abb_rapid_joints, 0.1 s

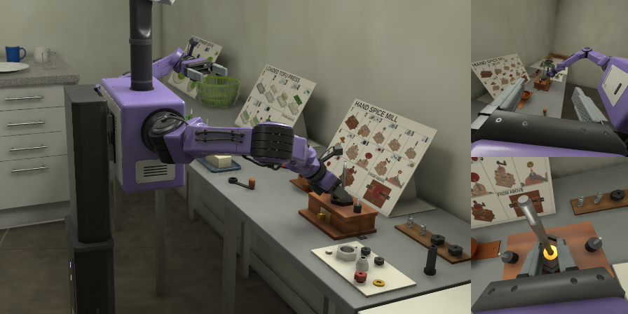R joints 112 58 51 118 22 55 69, 591 -228 85, 75 5 -66, 8 -100 0, 30. L joints 129 116 71 120 5 -84 136, 371 323 344, 31 -95 -7, -95 -30 -7, 94. Torso joints 749. Base. Camera -345 -1723 784, 35 88 -32, 93 -36 3
T_ROB_R: MoveAbsJ [112.2,57.6,50.9,118.1,22.3,54.6,69.1], vmax, fine, tool0;
T_ROB_R: g_MoveTo 30.1;
T_ROB_L: MoveAbsJ [129.2,116.4,71.4,120.0,4.6,-83.5,136.4], vmax, fine, tool0;
T_ROB_L: g_MoveTo 94.0;
Set_torso [748.8];
Set_base [0.0,0.0,0.0];

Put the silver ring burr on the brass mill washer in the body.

T_ROB_R: MoveAbsJ [113.1,57.8,51.0,118.4,23.4,54.9,68.3], vmax, fine, tool0;
T_ROB_R: g_MoveTo 41.1;
